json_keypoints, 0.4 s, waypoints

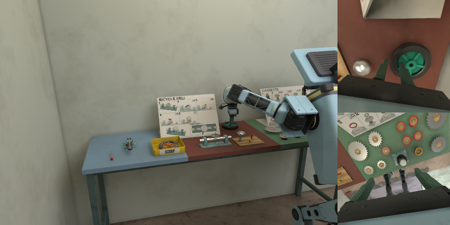R 427 -63 249, 0 0 -100, 0 -100 0, 110. L 599 409 49, 1 0 -100, 99 -16 1, 31. Base. Camera -1046 947 669, 95 -5 -29, -6 -100 -4
{"right": {"points": [427.3, -63.2, 368.7, 427.3, 1.9, 248.7, 427.2, -128.1, 248.6]}, "left": {"points": [597.7, 409.7, 168.8, 623.6, 405.2, 49.0, 573.5, 413.5, 48.6]}, "base": [0.0, 0.0, 0.000]}

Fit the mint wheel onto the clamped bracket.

{"right": {"points": [427.5, -63.0, 368.6, 427.4, 2.1, 248.6, 427.4, -127.9, 248.6]}, "left": {"points": [597.7, 412.8, 150.7, 624.2, 407.6, 31.1, 574.0, 415.8, 30.4]}, "base": [0.0, -0.1, 0.000]}
